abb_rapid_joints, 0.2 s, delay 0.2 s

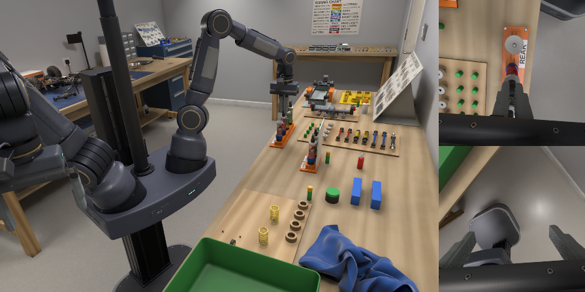R joints -26 -12 -34 100 -26 87 16, 310 -378 255, 0 1 -100, -39 -92 -1, 110. L joints 39 5 -26 95 -7 63 -136, 214 580 140, 1 0 -100, -96 -28 -1, 7. Torso joints 505. Base. Camera 854 -449 589, -64 62 -45, 72 69 -7
T_ROB_R: MoveAbsJ [-26.3,-11.6,-34.5,100.4,-26.0,86.6,15.9], vmax, fine, tool0;
T_ROB_R: g_MoveTo 110.0;
T_ROB_L: MoveAbsJ [39.2,4.9,-25.8,94.6,-6.7,62.9,-136.4], vmax, fine, tool0;
T_ROB_L: g_MoveTo 6.8;
Set_torso [504.5];
Set_base [0.0,0.0,0.0];

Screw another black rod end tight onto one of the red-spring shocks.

T_ROB_L: MoveAbsJ [39.1,4.9,-25.8,94.6,-6.8,63.0,-136.2], vmax, fine, tool0;
T_ROB_L: g_MoveTo 26.8;
Set_base [-0.1,0.1,0.0];
